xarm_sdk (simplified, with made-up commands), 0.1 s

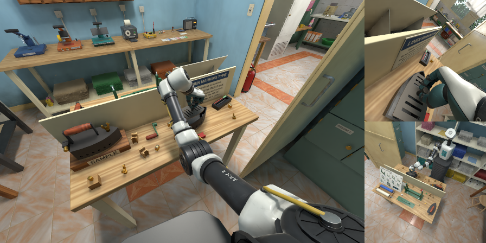R 616 -292 150, 0 0 -100, 35 -94 0, 6, tips 15 34 124, 24 55 126, 6 56 125, -10 42 56, -22 42 51. Base. Head -20 43. Camera 86 -30 618, 66 -25 -71, -34 -94 1
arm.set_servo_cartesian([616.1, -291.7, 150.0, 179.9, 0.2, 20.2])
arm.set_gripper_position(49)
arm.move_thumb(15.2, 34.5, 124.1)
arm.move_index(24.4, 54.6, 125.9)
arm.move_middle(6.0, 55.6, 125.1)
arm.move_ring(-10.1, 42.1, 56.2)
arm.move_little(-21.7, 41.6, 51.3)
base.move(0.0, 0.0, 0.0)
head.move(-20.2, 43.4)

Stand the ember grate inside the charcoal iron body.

arm.set_servo_cartesian([617.1, -290.6, 137.0, 179.9, 0.0, 20.1])
arm.set_gripper_position(0)
arm.move_thumb(16.7, 44.1, 121.3)
arm.move_index(23.2, 49.2, 124.0)
arm.move_middle(5.6, 52.3, 123.9)
arm.move_ring(-10.6, 41.7, 56.6)
arm.move_little(-21.0, 41.4, 51.5)
base.move(0.2, -0.1, 0.0)
